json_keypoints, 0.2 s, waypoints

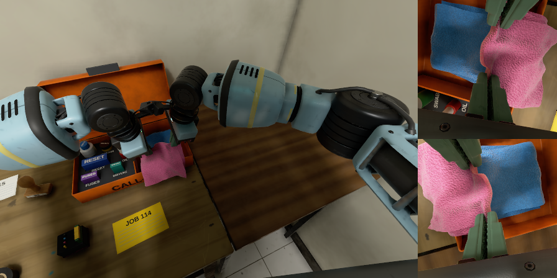R 562 59 886, 13 30 -95, 93 29 22, 3. L 536 134 886, 26 -10 -96, -93 -29 -22, 3. Base. Head -6 49. Camera 192 -8 1307, 66 -7 -75, -10 -100 0
{"right": {"points": [547.1, 23.5, 999.4, 551.6, 55.8, 883.4, 573.3, 62.5, 888.4]}, "left": {"points": [504.5, 145.9, 1001.3, 524.8, 130.5, 883.4, 546.4, 137.2, 888.6]}, "base": [0.0, 0.0, 0.000], "head": [-0.100, 0.850]}

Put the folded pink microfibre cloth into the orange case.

{"right": {"points": [559.4, 26.5, 993.5, 566.9, 59.5, 877.8, 588.9, 66.3, 883.6]}, "left": {"points": [516.8, 150.1, 994.6, 539.1, 136.0, 877.0, 560.9, 142.7, 882.7]}}
